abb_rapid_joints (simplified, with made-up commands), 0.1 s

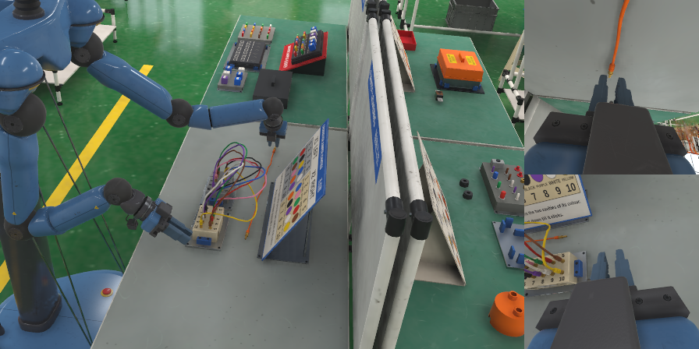R joints -2 -15 139 -2 -69 2, 486 -208 117, 82 0 -58, 0 -100 -1, 15. L joints 13 45 54 -26 -91 -111, 676 457 52, 4 47 -88, -100 9 0, 16. Torso joints 597. Base. Camera 775 -1437 1189, -6 83 -56, 99 11 6
T_ROB_R: MoveAbsJ [-2.0,-15.4,139.0,-1.6,-68.9,2.1], v10, fine, tool0;
T_ROB_R: g_MoveTo 15.5;
T_ROB_L: MoveAbsJ [13.2,45.4,54.4,-26.5,-90.6,-110.6], v10, fine, tool0;
T_ROB_L: g_MoveTo 16.4;
Set_torso [596.8];
Set_base [0.0,0.0,0.0];

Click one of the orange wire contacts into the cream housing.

T_ROB_R: MoveAbsJ [-2.0,-15.3,139.0,-1.7,-68.9,2.1], v10, fine, tool0;
T_ROB_L: MoveAbsJ [13.4,45.9,51.3,-26.5,-88.0,-109.0], v150, fine, tool0;
Set_base [0.0,-0.1,0.0];
